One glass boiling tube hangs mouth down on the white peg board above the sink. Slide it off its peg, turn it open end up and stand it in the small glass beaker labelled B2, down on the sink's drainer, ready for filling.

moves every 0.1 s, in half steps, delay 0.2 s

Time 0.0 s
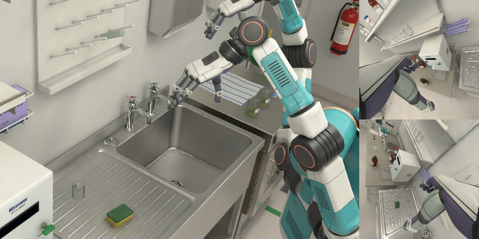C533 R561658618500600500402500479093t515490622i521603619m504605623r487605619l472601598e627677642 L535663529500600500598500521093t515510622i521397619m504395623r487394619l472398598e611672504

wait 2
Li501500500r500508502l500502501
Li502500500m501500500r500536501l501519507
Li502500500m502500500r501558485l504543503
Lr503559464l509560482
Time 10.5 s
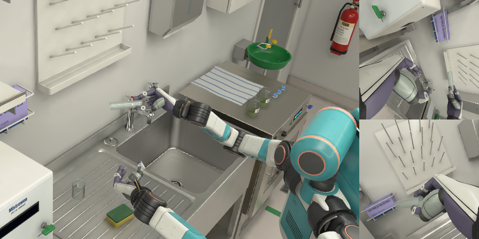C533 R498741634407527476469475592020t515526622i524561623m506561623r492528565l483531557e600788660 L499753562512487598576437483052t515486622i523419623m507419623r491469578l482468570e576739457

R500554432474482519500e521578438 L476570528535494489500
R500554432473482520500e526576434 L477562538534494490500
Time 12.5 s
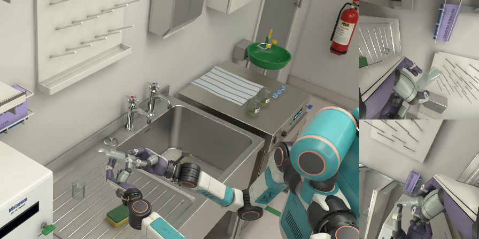C533 R497769595421473446442506582020t515526622i524561623m506561623r492528565l483531557e614827617 L490765589501446584570440461052t515486622i523419623m507419623r491469578l482468570e572776488

Rt503515495m499493497r500500498l501500500 Lt500499500i500497500
L503498500t500495500i500501500m500504500
L506498500500502497500t500492500i500505500m500507500
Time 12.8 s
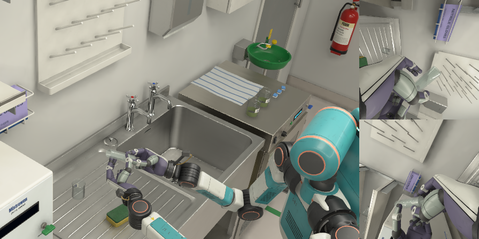C533 R497769595420473446442506582020t515526622i524561623m506561623r492528565l483531557e615827617 L490765589501446584570440461052t515486622i523419623m507419623r491469578l482468570e572776488

L506498500t500490500i500509500m500510500
L503498500500500500500t500492500i500508500m500511500
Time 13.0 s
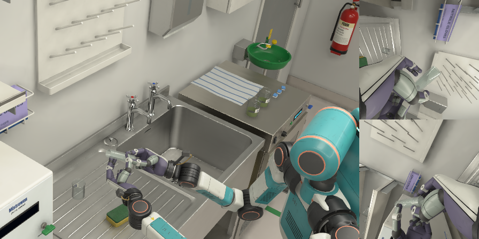C533 R497769595420473446442506582020t516526622i524561623m506561623r492528564l483531557e615827617 L490765589501446584570440461050t515484622i523418623m507420623r491469578l482468570e572776488

Li500508500m500511500
Lt500495500i500509500m500511500
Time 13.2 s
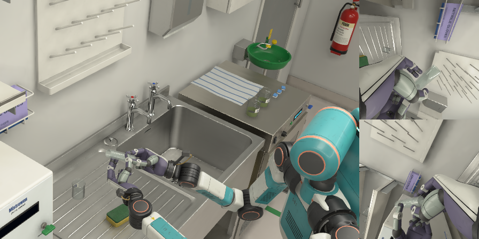C533 R497769595420473446442506582020t516526622i524561623m506561623r492528564l483531556e615827617 L490765589501446584569439461039t515478622i523423623m506426623r491469578l482468570e572776488

Lt500493500i500508500m500505500
Lt500501499i500508499m500499499
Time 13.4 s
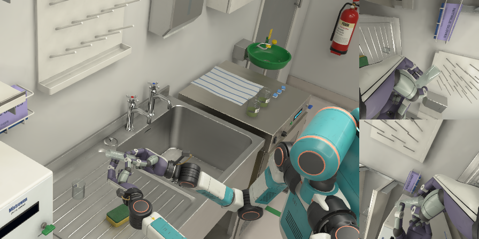C533 R497769595420473446442506582020t516526622i524561623m506561622r492528564l483531556e615827617 L490765589501446584569440461029t515474622i523428623m507433623r491469578l482468570e572776488

Lt500497498i500503499m500504498
Rt501515496m500494498 Lt500490497i500505499m499508498r500501497l501500499
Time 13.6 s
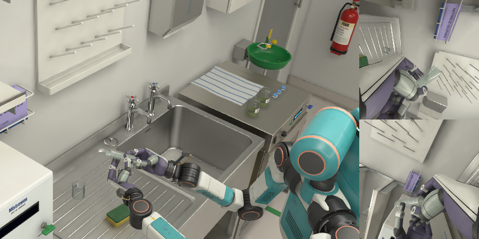C533 R497769595420473446442506582020t516526622i524561623m506561622r492528564l483531556e615827617 L490765589501446584570440461024t515474623i523434623m507435624r491469578l482468570e572776488

Rt501511497i499496499m500495498 Lt501483496i499507499m499510498r500501496l501501496
Rt500504499i500499499m500498499r500500499 Lt502482495i499508499m499510497r500501496l502501496
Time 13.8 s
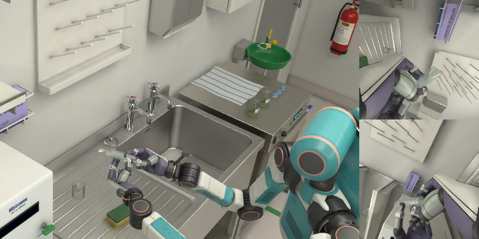C533 R497769595421473446442506582020t516526622i524561623m506561623r492528564l483531556e615827617 L490765589501446584570440461025t515475622i524436623m507435623r491469578l482468570e572776488

R501498502t501500500i500501500m500500499r500499500 Lr500501496l502501496
Rt501500500m500501500r499500500 Li499508498m500510496r500501496l502500496
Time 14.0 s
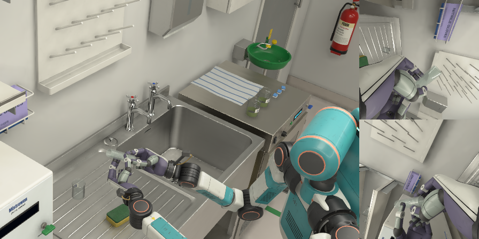C533 R497769595421473446442506582020t516526622i524561623m506561623r492528564l483531556e615827617 L490765589501446584569440461022t515473622i524436623m506436624r491469577l482468569e572776488

Rt501500500i500501500m500501500r500500499 Lt502484495r500501496l501501496
R503498500t501499500i500501500m500501500r500500499 Lr500501496l501501496
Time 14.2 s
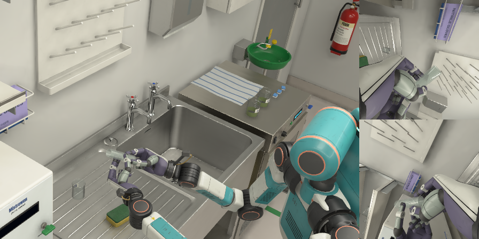C533 R497769595420473446442506582022t515525622i524562623m506562623r493528564l483531556e615827617 L490765589501446584569440461022t515473622i524436623m506436624r492470575l483469566e572776488

R503496500502500499500t501497500i500503500m500503500 L500498500498500501500r500501496l500501496
R507490505502500496500t500494500i500509500m500508500r500500503l500500503 L500500500497500505500r500501496
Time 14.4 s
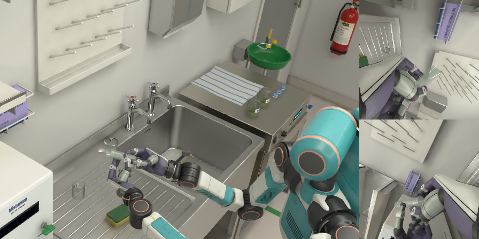C533 R497769595421473446442506582023t516524622i524563623m506563623r492528565l483531557e615827617 L490765589501446584570440461022t515473622i524436623m507436624r492470572l484469563e572776488

R512482508504498492500t499492500i500514500m500512500r499501506l499500508e495482546 L500502500494500508500t501484495r500501496
R517476511507496484500t499490500i500513500m500513500l499500506e490470571 L499502498488500513500r500500496l500499499
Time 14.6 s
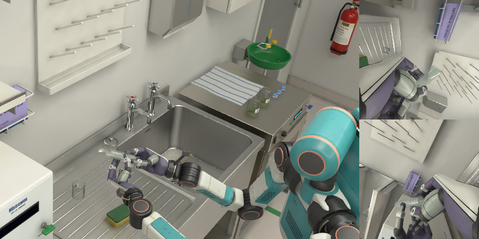C533 R498769595420474446442505582025t516524622i524564623m506564623r493528564l483531557e615827617 L490765589501447585570440461022t516473622i524436623m507436624r492471570l484470560e572776488

R519476513510496478500t499493500i499509500m500509500r499502508l500501509e482458581 L500502500481500518500
R506480508513496476500t499497500e469450578 L498504501480500522500
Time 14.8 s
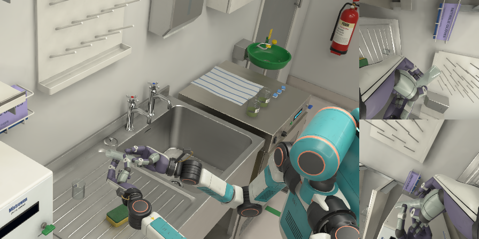C533 R498767596420477445442506581037t516519622i524572623m506571623r492528568l483530560e614825622 L490765589503449586571441462022t516473622i524436623m507436624r492472568l483470559e572776488

R490488498517494473500t500501500r500502505l500501505 L494506500477500525500r500500497l501499499
R479492491517492473500t500502500 L493506498477500525500
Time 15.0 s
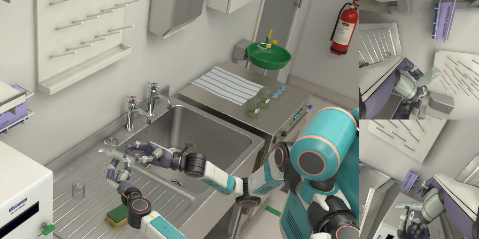C533 R501765598419485443442508581050t515513622i524579623m506578623r492529572l482531564e613821631 L490766589506455589575444466022t515473622i524436623m507436624r492472566l483470558e571774488

R481490493517492473500m501501500r500501502l500501502 L496504498477500525500
R485488497518492472500l500501502 L498504501475500526500
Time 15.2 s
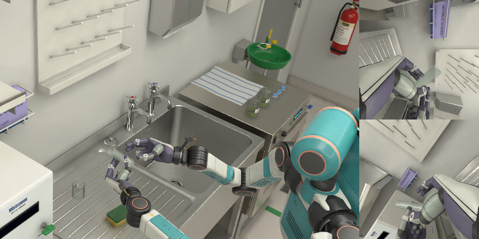C533 R500764598419497441441509580052t515513622i523580623m506580623r492531576l482531568e608815638 L490767589510463593580448471022t515473622i524436623m507436624r492471566l483469557e570772488

R488486502518492472500 L498504501475500526500
R491484505518492472500e455432540 L498506504477500525500
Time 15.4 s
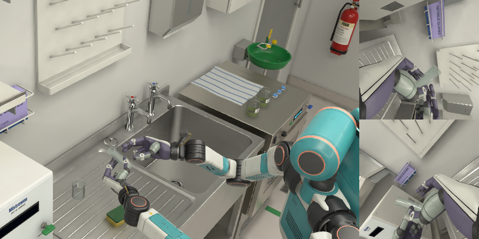C533 R497764597421509439439510579051t515514622i523580623m506580623r492531577l482532569e602809643 L489768589513473595585454475022t515473622i524436623m507436624r492472565l483469556e570769488

R493484504518492472500e459432535 L498504501478500526500
R495482507518492475500e462436527 L500504503478500526500t502484495m499511495r500500498
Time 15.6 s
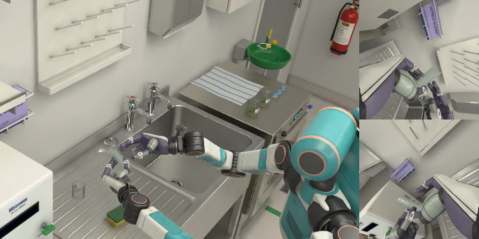C533 R496763597425521437438511578051t515515622i523580623m507580623r492532578l482532570e597802648 L489769589515484597590460479022t515473622i524436623m507436624r492472565l483469556e569767488

R496482508519492476500 L498504501477500525500
R495486507519490476500 L500504503477500525500
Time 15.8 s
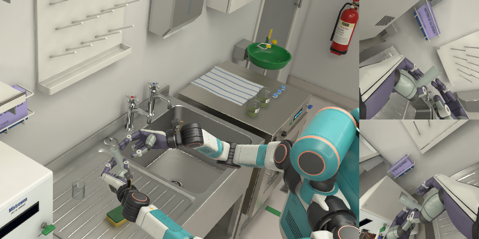C533 R495762597430533437437513577051t515515622i523580623m507580623r492532578l482532570e592794651 L489770590516494598593468483022t515473622i524436623m507436624r492472565l483469556e569765488

R490490503518490477500 L500502503478500524500
R482500491514494483500 L498504501483498517500
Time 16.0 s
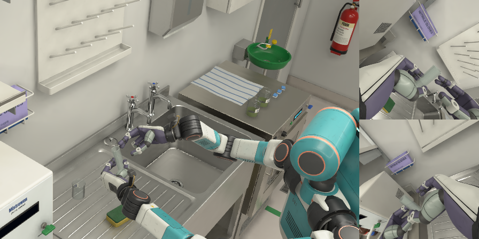C533 R495760598435544438436513576051t515515622i523580623m507580623r492532578l482532570e588788653 L488771590516504599596476485022t516473622i524436623m507437623r492472564l483469556e568763488

R473508481511496488500 L500502500489500512500
R472512476506496492500 L500502500492500509500
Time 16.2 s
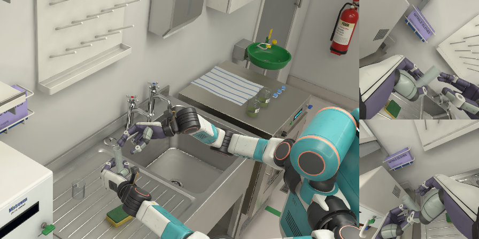C533 R494760599442554439435514574051t515515622i523580623m507580623r492532578l482532570e584783654 L488772590515514598598484487022t516473622i524436623m507437623r492472564l483469556e568760487

R478510480503498495500 L500498500495500507500
R488504489
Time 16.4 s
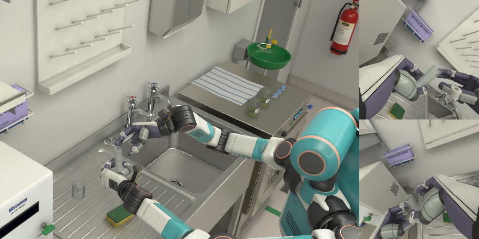C533 R491761597446559440434514574051t515515622i523580623m507580623r492532578l482532570e580782651 L488773590514519597598488488022t516473622i524436623m507437623r492472564l483469556e567758487

hold
hold
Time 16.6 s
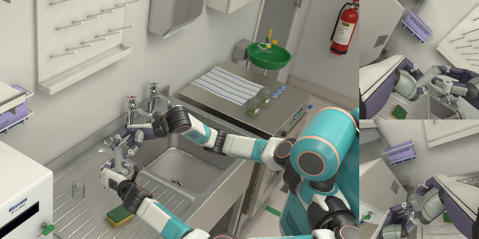C533 R489762594448561441434514573051t515515622i523580623m507580623r492532578l482532570e577782649 L488773590514521597599490488022t516473622i524436623m507437623r492472564l483469556e567758487

hold
L500500500
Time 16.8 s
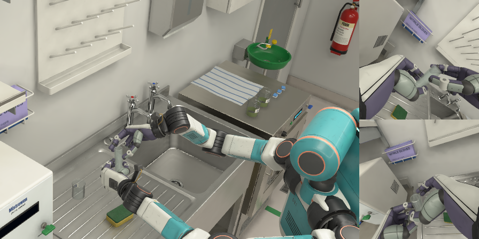C533 R488762594448561441434514573051t515515622i523580623m507580623r492532578l482532570e577782648 L488773590514521597599490488022t516473622i524436623m507437623r492472564l483469556e567758487

hold
R502500499
hold
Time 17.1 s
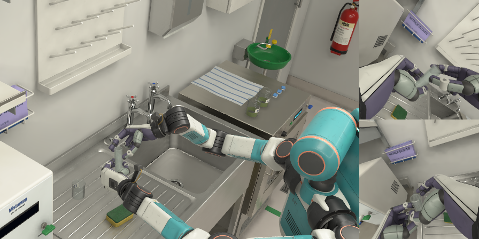C533 R488762594448561441434514574051t515515622i523580623m507580623r492532578l482532570e577782648 L488773590514521597599490488022t516473622i524436623m507437623r492472564l483469556e567758487

R502498499
R500498500 Lt500484495m499510496
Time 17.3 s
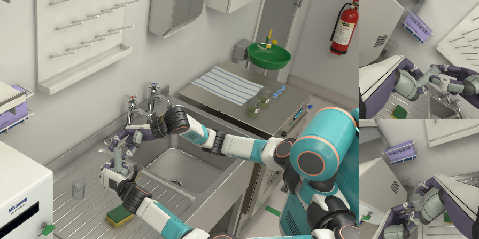C533 R488762594448561441434514573051t515515622i523580623m507580623r492532578l482532570e577782648 L488773590514521597599490488022t516473622i524436623m507437623r492472564l483469556e567758487

R500500503 L500500500
R501498502502500499500t500503500m500497500
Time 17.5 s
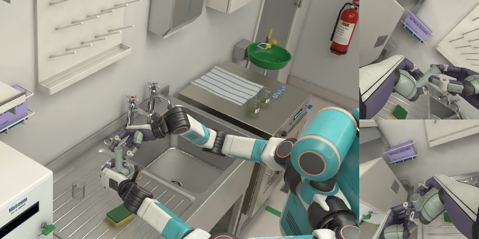C533 R488762593448561441434514573051t515515622i523580623m507580623r492532578l482532570e576782648 L488773590514521597599490488022t516473622i524436623m507437623r492472564l483469556e567758487

R503494500503500495500t500506500i500497500m500493500
R502494499503500495500t500509500i500493500m500490500
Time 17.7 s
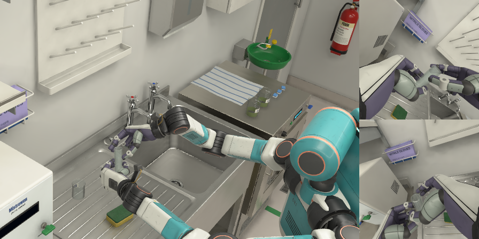C533 R488762594448561441434514574051t515515622i523580623m507580623r492532578l482532570e577782648 L488773590514521597599490488022t516473622i524436623m506437623r492472564l483469556e567758488

Rt500509500i500492500m500489500
R500500497t500507500i500493500m500489500
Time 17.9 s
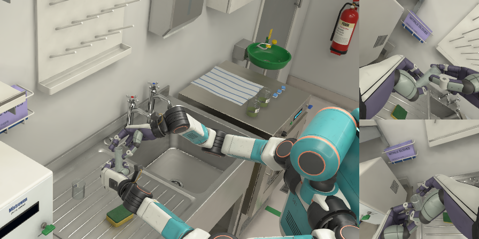C533 R488762594448563442434515574046t515517622i523580623m507577623r492532578l482532570e576781648 L488773590514521597599490488022t515473622i524436623m506437623r492472564l484469556e567758487

R502498499t500506500i500493500m500489500
Rt500507500i500492500m500495500
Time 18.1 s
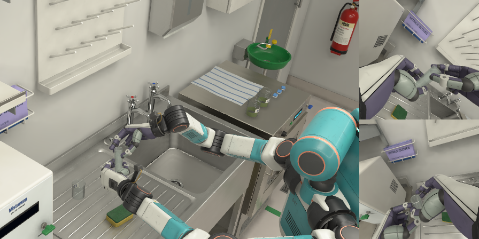C533 R488762594449564442434515574034t515523622i523574623m507570623r492532578l482532570e575781647 L488773590514521597599490488022t515473622i524436623m506437623r492472564l484469556e567758487

Rt500499499i500492499m500501499
Rt500498499i500492499
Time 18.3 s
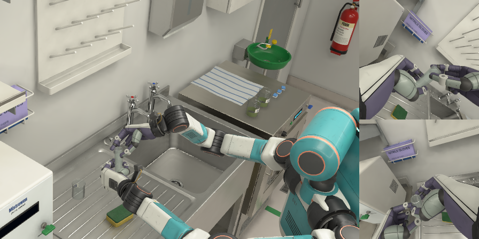C533 R488762594449564442434515574027t515525622i523570623m507565623r492532578l482532570e575781647 L488773590514521597599490488022t515473622i524436623m506437623r492472564l483469556e567758487

Rt500506499i500497500m499494499r500500499
Rt501514497i500497499m499491498r500499497l501500498
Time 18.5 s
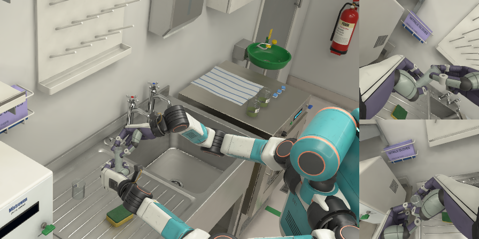C533 R488762594449564442434515574024t515526623i523565623m507565624r492532578l482532570e575781647 L488773590514521597599490488022t515473622i524436623m506437623r492472564l483469556e567758487

Rt502519495i499495499m499490498r500499496l502499496 Lt501492498i499503499m500505498r500500499
Rt502518494i499493498m500490496r500499496 Lt501500500i500501500m500499500r500499500
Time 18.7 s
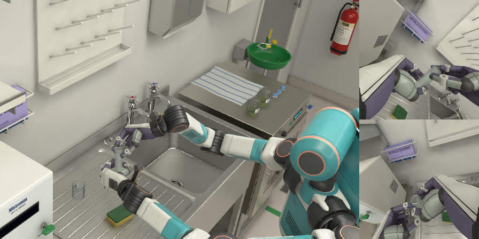C533 R488762594449564442434515574024t515525622i524563623m507564623r492532578l482532570e575781647 L488773590514521597599490488022t515473622i524437623m506437623r492472564l483469556e567758487

R501500502r500499496l502499496 Lt500501500i500499500r499500500
Rt501516495r500499496l501499496 Lr500500499
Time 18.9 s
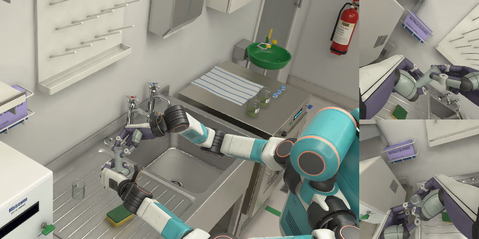C533 R488762594449564442434515574022t515527622i524563623m506564624r492531576l482532568e575781647 L488773590514521597599490488022t515474622i524436623m506437623r492472564l484469556e567758487

Rr500499496l501499496 Lt500501500i500499500m500499500r500500499
Rm499490496r500499496l501499496 L502498499i500499500
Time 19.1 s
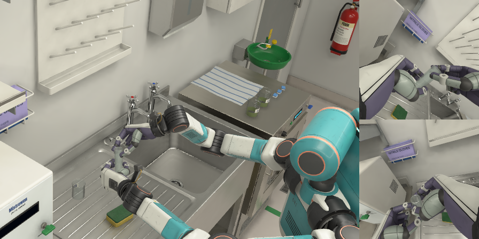C533 R488762594449564442434515574021t515527622i524563623m507564623r492530574l483531565e575781647 L488773590514521597599490488025t516475622i524435623m506435624r492471565l484469556e567758487

Rr500499496 Lt500505500i500495500m500495500r500500501l500500501
Rr500499496l500500498 L500498500t500507500i500491500m500490500r500500505l499500502
